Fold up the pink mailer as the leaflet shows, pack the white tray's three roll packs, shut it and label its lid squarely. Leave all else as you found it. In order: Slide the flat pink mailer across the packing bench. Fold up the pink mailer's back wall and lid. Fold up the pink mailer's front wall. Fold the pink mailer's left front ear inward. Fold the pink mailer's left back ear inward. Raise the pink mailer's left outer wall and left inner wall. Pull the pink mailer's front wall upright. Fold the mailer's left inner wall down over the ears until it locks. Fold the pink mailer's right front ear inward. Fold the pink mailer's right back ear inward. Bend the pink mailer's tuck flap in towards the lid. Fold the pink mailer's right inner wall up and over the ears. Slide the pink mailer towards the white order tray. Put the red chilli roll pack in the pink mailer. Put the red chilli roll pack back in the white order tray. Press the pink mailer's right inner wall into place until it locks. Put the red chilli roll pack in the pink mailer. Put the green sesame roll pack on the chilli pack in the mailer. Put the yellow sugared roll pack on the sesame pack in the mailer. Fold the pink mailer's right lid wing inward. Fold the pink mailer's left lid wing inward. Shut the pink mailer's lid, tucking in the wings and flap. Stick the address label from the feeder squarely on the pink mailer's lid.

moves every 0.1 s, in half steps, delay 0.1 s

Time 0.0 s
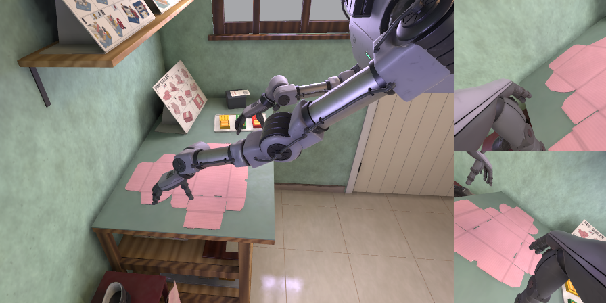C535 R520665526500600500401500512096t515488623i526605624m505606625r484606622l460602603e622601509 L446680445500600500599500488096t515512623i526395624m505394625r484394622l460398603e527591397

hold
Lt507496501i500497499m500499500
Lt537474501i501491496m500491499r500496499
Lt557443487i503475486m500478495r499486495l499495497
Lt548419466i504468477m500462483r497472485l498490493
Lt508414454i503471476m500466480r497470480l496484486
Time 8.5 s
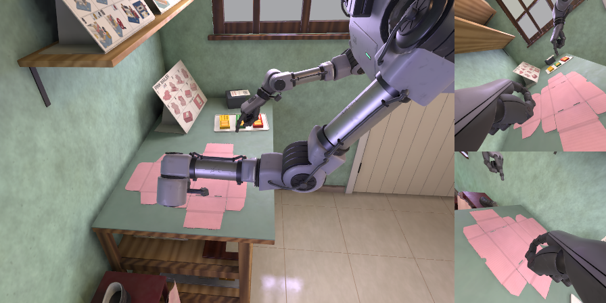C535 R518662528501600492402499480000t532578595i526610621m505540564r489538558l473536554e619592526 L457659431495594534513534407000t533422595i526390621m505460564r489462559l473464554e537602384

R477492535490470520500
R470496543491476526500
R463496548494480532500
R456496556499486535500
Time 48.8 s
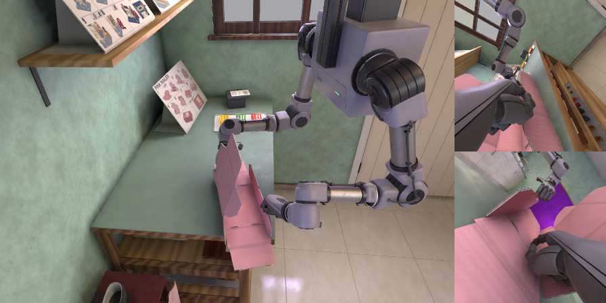C535 R487711496469589467525474407000t533578594i527612621m505540564r489538558l473536554e571658542 L530696431456588515508521403000t532423595i524413626m505460564r489462558l473464554e626653419

L560506428504496466500i502484497
L537516411507496469500i501487498
L524526408509494471500i501489497
L510520441506496483500
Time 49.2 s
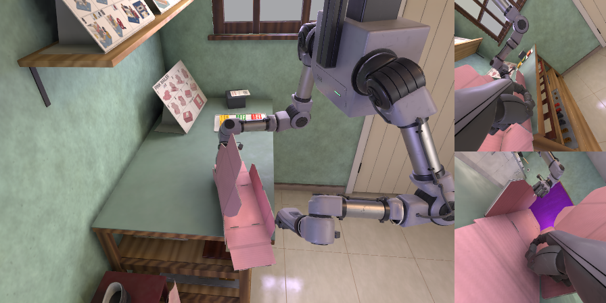C535 R487711496469589467525474407000t533578594i527611621m505540564r489538558l473536554e571658542 L541699416475595518515522404000t532422595i526396624m505460564r489462558l473464554e633645394

hold
L504504502
Ri497467505
L498506502
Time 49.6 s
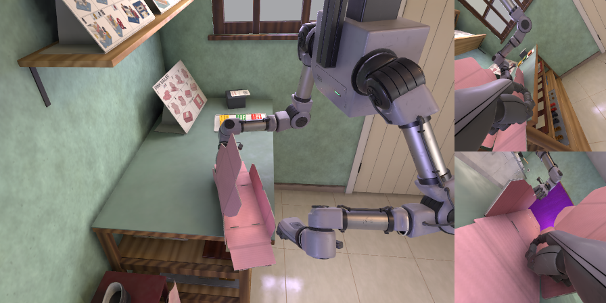C535 R487711496469589467525474407000t533578594i527611621m505540564r489538558l473536554e571658542 L542701410480596519518523404000t532422595i526390622m505460564r489462558l473464554e631641383

L470524499502504498500
L438540496504510496500
L418526491509508493500
Ri497468506 L418504491511504487500
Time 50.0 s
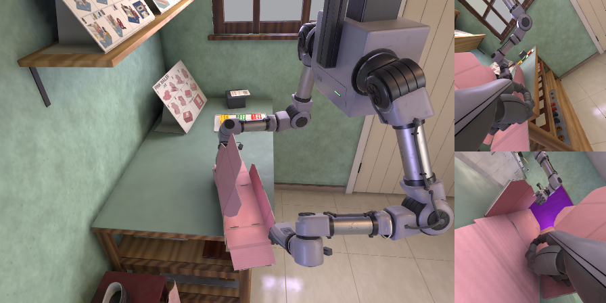C535 R487711496469589467525474407000t533578594i527611621m505540564r489538558l473536554e571658542 L534706410482596522514525404000t532422595i526390622m505460564r489462558l473464554e623647388

L423492506512502485500
L427492529512500485500
L442496550510500485500
L457498566510500485500i500499499
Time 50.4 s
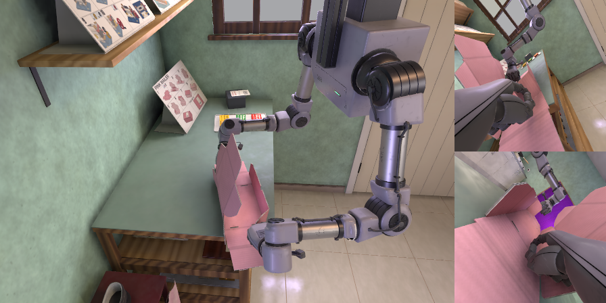C535 R487711497469589467525475407000t533578594i527612621m505540564r489538558l473536554e571658542 L520705411491595529515531406000t532422595i526391622m505460564r489462558l473464554e602653393

L480504576510502485500i500498499
Ri497467506 L500510578510506485500
L524514575507508487500i500497499
L539516564507508489500
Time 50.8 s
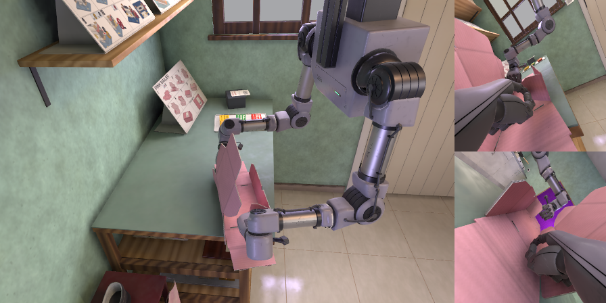C535 R487711497469589467525475407000t533578594i527612621m505540564r489538558l473536554e571658542 L515705425502593536517535408000t532422595i526391622m505460564r489462558l473464554e591657406

Ri497466505 L534512540505506492500i500498499
hold
hold
hold
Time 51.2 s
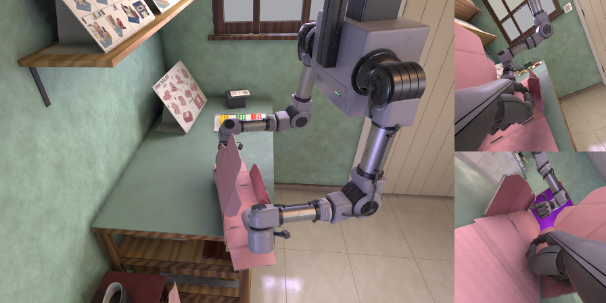C535 R487711496469589467525474407000t533578594i527611621m505540564r489538558l473536554e571658542 L520707434508592539515538409000t532422595i527389621m505460564r489462558l473464554e592658413

Ri497467505 L504502502
hold
Li500501500
Li500501501
hold
Li500501501
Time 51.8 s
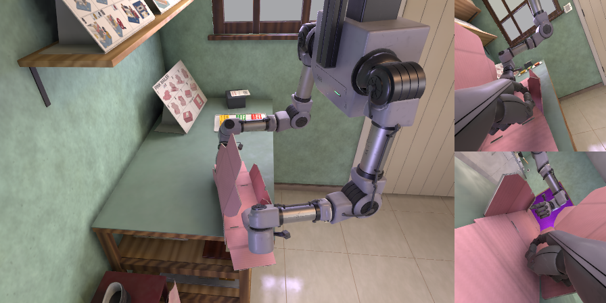C535 R487711496469589467525474407000t533578594i527611621m505540564r489538558l473536554e571658542 L520707434508592539515538409000t532422595i527389621m505460564r489462558l473464554e592658413

hold
L500500500
L484494480498496504500
L468488456495492508500
L470486437493490511500
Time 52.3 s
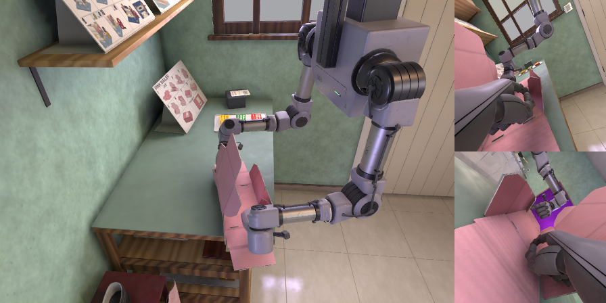C535 R487711496469589467525474407000t533578594i527611621m505540564r489538558l473536554e571658542 L519707433507592539515537409000t532422595i527389621m505460564r489462558l473464554e592658412

L487490436493492511500
L498496458493494509500
hold
Ri497468505 L502502502
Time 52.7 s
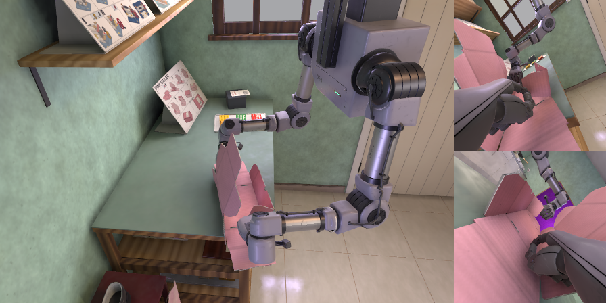C535 R487711496469589467525474407000t533578594i527611621m505540564r489538558l473536554e571658542 L514705420499594534518534408000t532422595i526390622m505460564r489462558l473464554e592656402

hold
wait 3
L504502504
hold
L504502504
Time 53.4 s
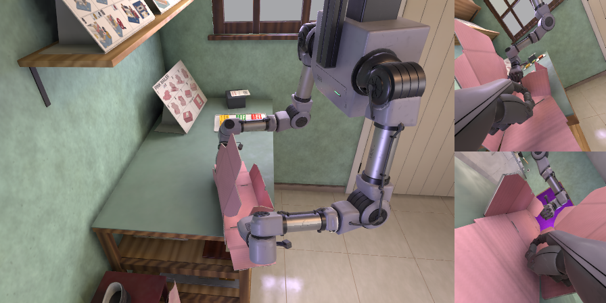C535 R487711496469589467525474407000t533578594i527611621m505540564r489538558l473536554e571658542 L514705420498594534518534408000t532422595i526390622m505460564r489462558l473464554e593656402

Ri497468506
hold
L504500502
L510500485500500502500
L519500450495500506500
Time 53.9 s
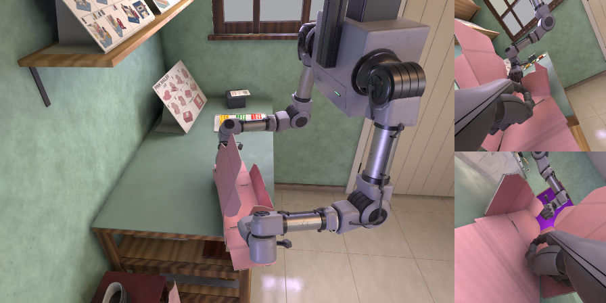C535 R487711497469589467525474407000t533578594i527612621m505540564r489538558l473536554e571658542 L514705421498594534518534408000t532422595i526390622m505460564r489462558l473464554e593656402

L519498417493498507500
L502498408496494504500
Ri497467505 L473500417498492500500
Ri497467505 L443500432500490498500
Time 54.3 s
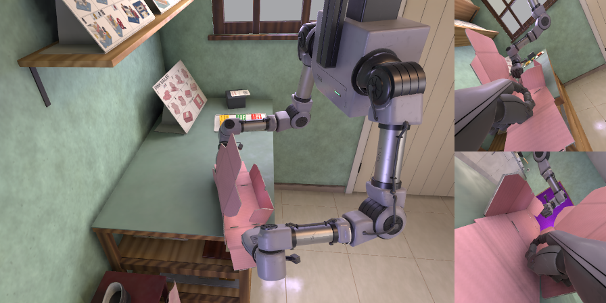C535 R487711497469589467525474407000t533578594i527612621m505540564r489538558l473536554e571658542 L515704404494595531519531407000t532422595i526390622m505460564r489462558l473464554e596652390

Ri497467505 L421502449502490498500
Ri497467505 L411504467502488496500
L407506482502488498500
L409508503500488502500
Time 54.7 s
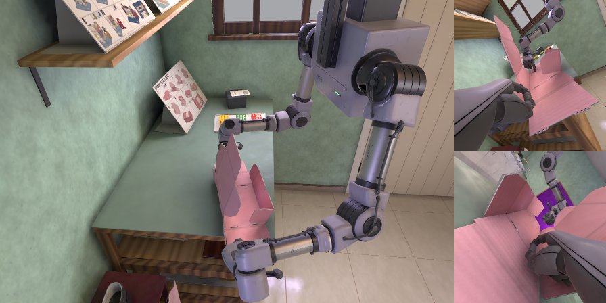C535 R487711496469589467525474407000t533578594i527611621m505540564r489538558l473536554e571658542 L498705394493595532527532409000t532422595i526390622m505460564r489462558l473464554e580648386

L433514529502490504500
L476520558503492508500
L525520565503494512500
L564514545502498518500
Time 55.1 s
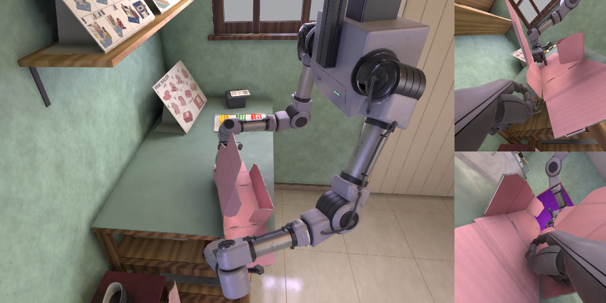C535 R487711496470589467525474407000t533578594i527611621m505540564r489538558l473536554e571658542 L487707401487593533532536412000t532422595i526390622m505460564r489462558l473464554e567647391

L577508532503500524500
L572506540503500528500i500499499
L560504561503498528500
L544504575503494524500i500499499
